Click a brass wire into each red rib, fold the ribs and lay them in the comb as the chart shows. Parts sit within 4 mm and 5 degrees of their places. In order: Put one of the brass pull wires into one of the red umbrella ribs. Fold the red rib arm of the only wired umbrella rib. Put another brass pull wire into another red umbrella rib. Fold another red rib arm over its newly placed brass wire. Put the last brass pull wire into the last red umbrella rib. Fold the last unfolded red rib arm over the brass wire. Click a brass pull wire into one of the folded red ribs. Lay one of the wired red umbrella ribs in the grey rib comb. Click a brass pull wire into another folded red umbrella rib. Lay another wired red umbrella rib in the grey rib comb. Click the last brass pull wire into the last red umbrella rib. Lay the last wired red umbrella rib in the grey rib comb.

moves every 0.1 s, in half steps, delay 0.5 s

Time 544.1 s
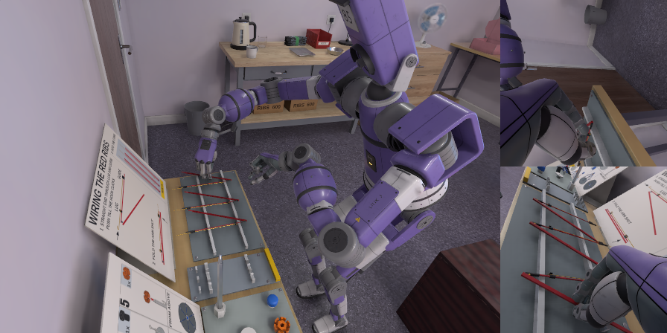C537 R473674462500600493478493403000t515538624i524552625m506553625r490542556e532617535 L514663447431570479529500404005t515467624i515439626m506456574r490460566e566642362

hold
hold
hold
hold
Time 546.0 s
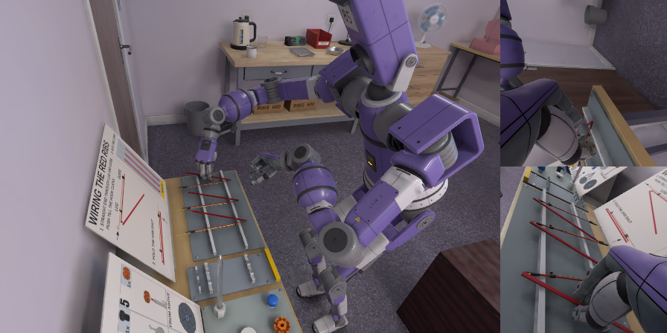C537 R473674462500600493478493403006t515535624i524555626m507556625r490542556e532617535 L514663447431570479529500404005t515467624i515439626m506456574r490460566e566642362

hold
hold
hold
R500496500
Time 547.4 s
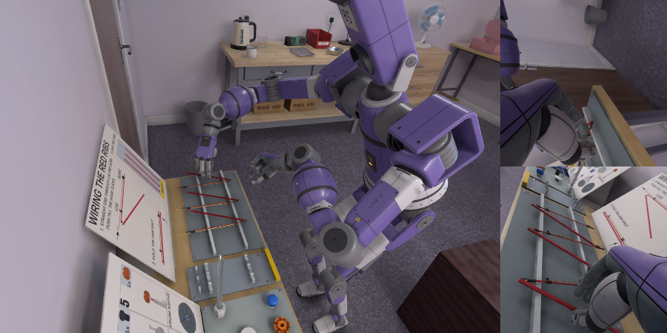C537 R473669461500600493478493403017t515531624i524563626m507562625r490541566e532614536 L514663447431570479529500404005t515467624i515439626m506456574r490460566e566642362

Rt500499500i500501500
Rt500491502i499511502m499495496
Rt500476502i497526502m498482478
Rt500465500i493535499m499482462
Rt500467497i494530496m500488461
Ri495517496m501499478
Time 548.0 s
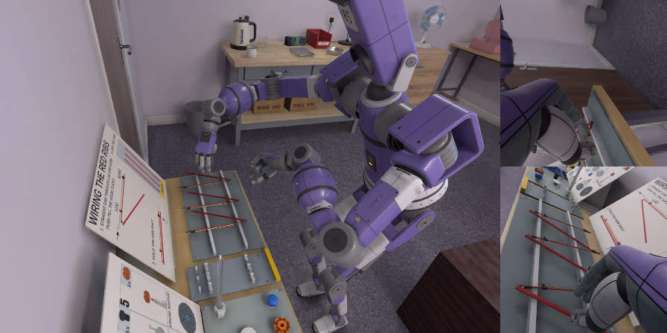C537 R473666462500600493478493403017t515531624i524563626m507562625r490541566e532614536 L514663447431570479529500404005t515467624i515439626m506456574r490460566e566642362

Ri497506498m501500487
Ri498502499m500501493
Rm500500496
B503502500
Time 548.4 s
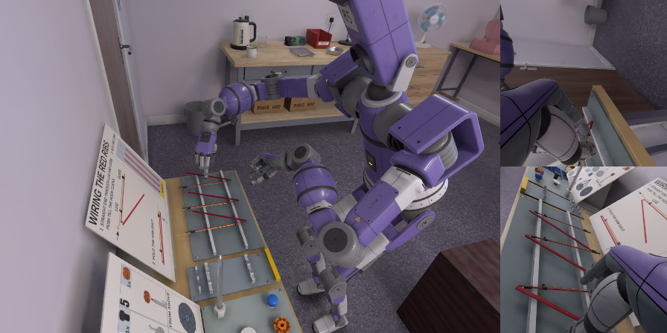C537 R473666461500600493478493403059t515497626i518599626m505543588r490541566e532614536 L514663447431570479529500404005t515467624i515439626m506456574r490460566e566642362

B512508500
B524517500
B533522500
B534523500
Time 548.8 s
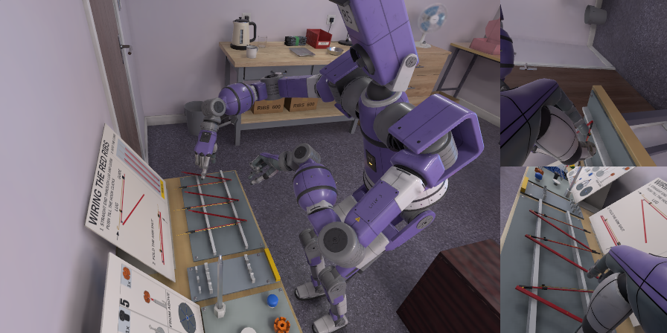C537 R473666461500600493478493403071t515489623i515605624m506544574r490541566e532614536 L514663447431570479529500404005t515467624i515439626m506456574r490460566e566642362

B526517500
B512508500
hold
hold
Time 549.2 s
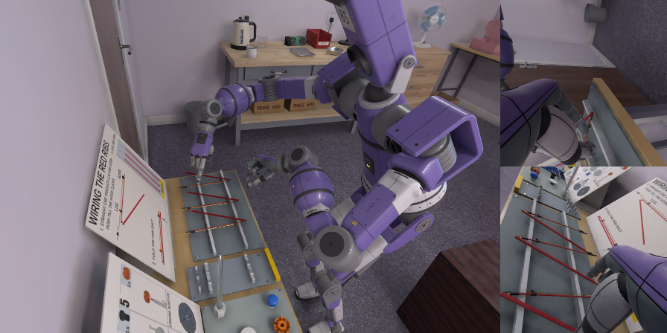C537 R467666454500600493478493403071t515488623i515606624m506543575r490541566e525614529 L508663439431570479529500404005t515467624i515439626m506456574r490460566e560642354

hold
hold
hold
hold
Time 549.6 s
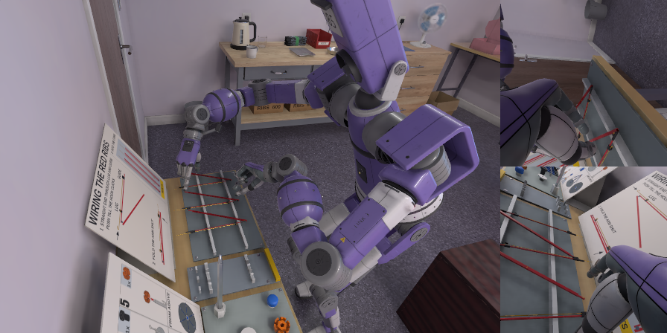C537 R461666447501600493478494403071t515488623i515606624m506543575r490541566e520614522 L502663432431570479529500404005t515467624i515439626m506456574r490460566e555642347

hold
R500500484500496500500t500504501i500489502 L501486466501500496500
R503500468502492498500t500510501i500484501 L501472429503500492500
R503500456502490498500t500513501i500485497 L500464407504500490500
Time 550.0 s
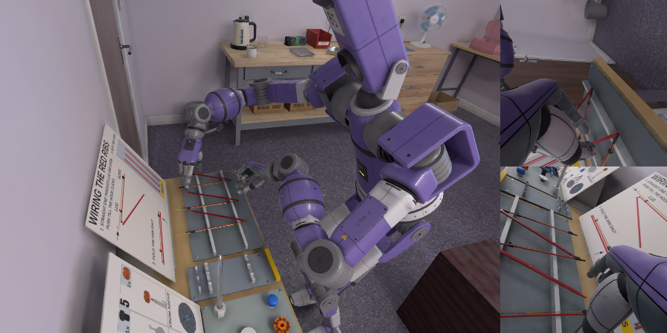C537 R462666448500600493478493403071t515488623i515606624m506543575r490541566e520614522 L502663433431570479529500404005t515467624i515439626m506456574r490460566e555642348

R503502452502490500500t500511499i500488490 L503464403504500490500
R503502452502488500500t500510493i501488483 L503462401504500490500
R504500450502488498500t500511486i501490487 L503462403504500490500
R504500448500488498500t501511484i501490493 L501462401502500490500e553426421
